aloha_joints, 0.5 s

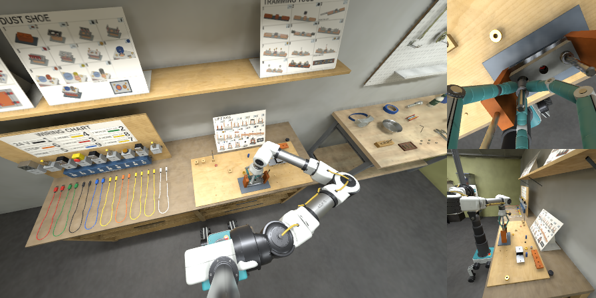R joints 84 75 -91 121 -93 83 16, 377 -280 123, 0 6 -100, -87 -49 -3, 13, tips 0 -12 198, 11 7 199, -11 7 199. Torso joints 433. Base. Camera 49 -25 1084, 53 -11 -84, -21 -98 0
[1.467, 1.318, -1.583, 2.103, -1.621, 1.441, 0.272, 0.07, 0.000, -0.012, 0.198, 0.011, 0.007, 0.199, -0.011, 0.007, 0.199, 0.433, 0.000, 0.000, 0.000]

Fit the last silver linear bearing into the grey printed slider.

[1.414, 1.309, -1.606, 2.091, -1.672, 1.381, 0.273, 0.00, 0.000, -0.001, 0.195, -0.005, -0.003, 0.192, 0.006, -0.001, 0.192, 0.433, 0.000, 0.000, 0.000]
